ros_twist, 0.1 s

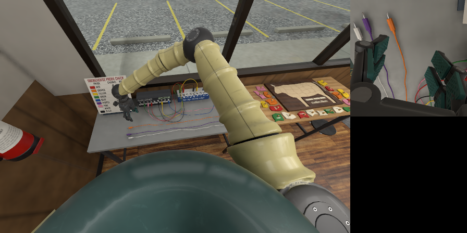R 651 258 126, 0 0 -100, 92 -40 0, 72. Base. Head -6 55. Camera 121 -8 826, 57 -6 -82, -10 -99 0

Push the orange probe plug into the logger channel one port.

twist: {linear: {x: -0.092, y: 0.068, z: -0.117}, angular: {x: -0.01, y: 0.00, z: 0.99}}
gripper: {position: 0.072}
cmd_vel: {linear: {x: 0.000, y: 0.000}, angular: {z: 0.00}}
head: {pan: 0.00, tilt: 0.00}
